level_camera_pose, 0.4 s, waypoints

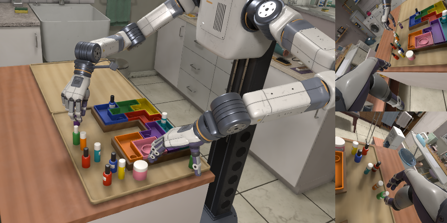R -235 593 952, 2 100 0, -23 1 -97, 24, tips 15 27 125, 24 66 126, 6 66 126, -10 41 66, -21 40 59. L 87 516 645, 0 100 0, 89 0 -47, 96, tips 15 12 123, 21 -106 124, 4 -106 125, -13 -107 122, -28 -104 102. Base. Camera 715, 6 49 87, 99 -12 0
R441648488502600500477501403024t500500500i500500500m500500500r500500500l500500500 L522629411500600500589500453096t500500500i500500500m500500500r500500500l500500500 B500500500

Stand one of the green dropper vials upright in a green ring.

R438653486500600500473500404024i500501500m500499500l500500501
